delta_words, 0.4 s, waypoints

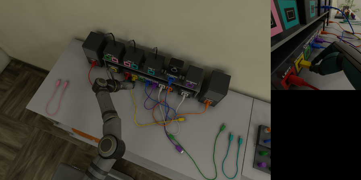R -30 964 503, 27 71 65, 92 0 -39, 0, tips 10 35 104, 13 47 106, 5 37 54. Base. Camera 1000, -1 91 42, 100 1 0

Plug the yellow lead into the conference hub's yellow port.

R down 3 near 2 ccw 1 open 5t502490500i499506500m500499506 B500500500
